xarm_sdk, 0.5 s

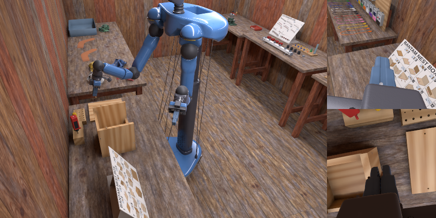R 636 -131 336, 25 -5 -97, -20 -98 0, 6. L 401 554 470, 67 69 -27, 72 -70 0, 0. Base. Camera 973 1380 1300, -42 -69 -60, -86 51 2
right.set_servo_cartesian([636.0, -130.7, 336.3, 179.9, -15.0, -11.7])
right.set_gripper_position(55)
left.set_servo_cartesian([401.2, 554.1, 470.0, -179.7, -74.5, 45.5])
left.set_gripper_position(0)
base.move(0.0, 0.0, 0.0)

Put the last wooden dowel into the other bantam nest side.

right.set_servo_cartesian([621.3, -88.2, 299.4, 180.1, -14.8, -11.7])
right.set_gripper_position(0)
left.set_servo_cartesian([401.3, 553.5, 470.4, -179.7, -74.5, 45.4])
left.set_gripper_position(1)
base.move(0.0, 0.1, 0.0)
